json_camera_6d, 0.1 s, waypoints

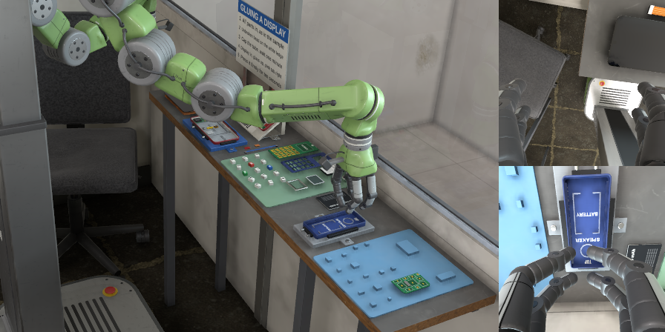R 230 82 1681, 0 86 51, -46 -46 76, 12, tips 18 -14 147, 18 14 147, -18 14 147, -18 -14 147. L -309 -293 2273, -5 87 49, 57 43 -70, 126, tips 18 74 147, 18 -74 147, -18 -74 147, -18 74 147. Base. Camera 961, 5 -87 -49
{"right": {"position": [0.230, 0.082, 1.681], "rotation": [-0.889, 0.236, -0.391, -0.457, -0.457, 0.763], "gripper": 0.012, "thumb": [0.018, -0.014, 0.147], "index": [0.018, 0.014, 0.147], "middle": [-0.018, 0.014, 0.147], "ring": [-0.018, -0.014, 0.147]}, "left": {"position": [-0.309, -0.293, 2.273], "rotation": [0.822, -0.247, 0.513, 0.568, 0.427, -0.703], "gripper": 0.126, "thumb": [0.018, 0.074, 0.147], "index": [0.018, -0.074, 0.147], "middle": [-0.018, -0.074, 0.147], "ring": [-0.018, 0.074, 0.147]}, "base": [0.000, 0.000, 0.000]}

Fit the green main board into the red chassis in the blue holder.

{"right": {"position": [0.231, 0.084, 1.680], "rotation": [-0.889, 0.237, -0.391, -0.457, -0.460, 0.761], "gripper": 0.013, "thumb": [0.018, -0.014, 0.147], "index": [0.018, 0.014, 0.147], "middle": [-0.018, 0.014, 0.147], "ring": [-0.018, -0.014, 0.147]}, "left": {"position": [-0.308, -0.293, 2.272], "rotation": [0.826, -0.244, 0.508, 0.561, 0.432, -0.706], "gripper": 0.126, "thumb": [0.018, 0.074, 0.147], "index": [0.018, -0.074, 0.147], "middle": [-0.018, -0.074, 0.147], "ring": [-0.018, 0.074, 0.147]}, "base": [-0.001, -0.071, 0.000]}
